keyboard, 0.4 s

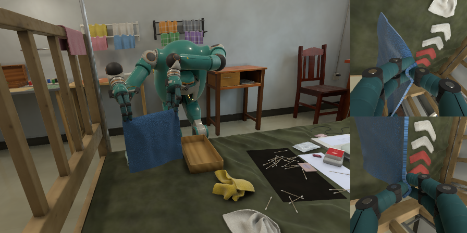R -206 242 735, 27 74 -61, 31 -67 -68, 0, tips 0 -7 146, 12 3 147, -12 4 147. L -19 243 819, -3 83 -56, 52 -47 -72, 0, tips 0 5 145, 12 0 145, -12 -2 147. Base. Camera 597, -2 32 95, 100 6 0

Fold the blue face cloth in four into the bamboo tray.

R> f36 L> d1 f37
